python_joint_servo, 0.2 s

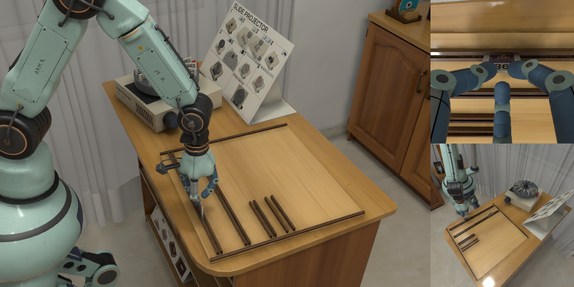R joints 27 18 122 7 32 -89, 335 -184 77, 0 -1 -100, 55 83 -1, 15, tips 0 -15 147, 14 7 147, -13 8 147. Torso joints 239. Base. Camera 9 -994 918, 33 72 -61, 91 -42 0
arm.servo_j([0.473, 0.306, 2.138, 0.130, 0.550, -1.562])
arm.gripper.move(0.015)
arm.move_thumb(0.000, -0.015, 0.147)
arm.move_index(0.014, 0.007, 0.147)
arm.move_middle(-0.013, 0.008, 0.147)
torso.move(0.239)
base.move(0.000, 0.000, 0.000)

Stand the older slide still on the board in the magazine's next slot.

arm.servo_j([0.470, 0.339, 2.143, 0.138, 0.511, -1.568])
arm.gripper.move(0.005)
arm.move_thumb(0.000, -0.010, 0.147)
arm.move_index(0.009, 0.005, 0.147)
arm.move_middle(-0.008, 0.005, 0.147)
